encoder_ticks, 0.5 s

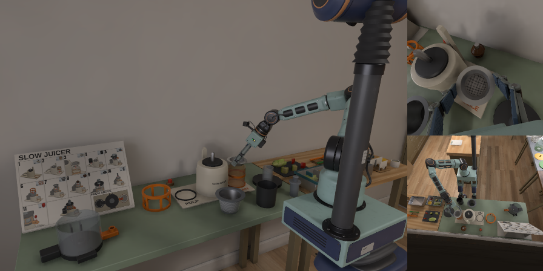R joints 64 67 73 107 111 -35 -6, 611 -15 884, 43 36 -83, 65 -76 0, 95. Torso joints 332. Base. Camera -467 737 1401, 85 -44 -29, -46 -89 1
2771,2814,2880,3268,3315,1655,1985,95,332,0,0,2048

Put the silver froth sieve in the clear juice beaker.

2756,2835,2837,3266,3279,1691,1997,91,332,0,0,2048
